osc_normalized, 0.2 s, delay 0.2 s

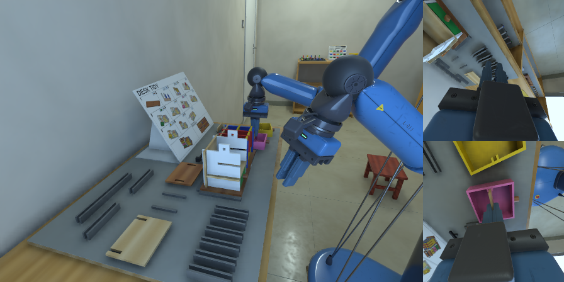R 523 -186 885, 0 0 -100, -100 0 0, 3. L 393 270 979, 35 0 -94, -66 71 -25, 12. Base. Camera 407 724 1267, 29 -86 -42, -95 -30 -4

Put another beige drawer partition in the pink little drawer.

[0.001, 0.000, -0.067, 0.000, 0.000, 0.000, 1.00, 0.000, 0.000, 0.000, 0.000, 0.000, 0.000, 0.74, 0.000, 0.000, 0.000]
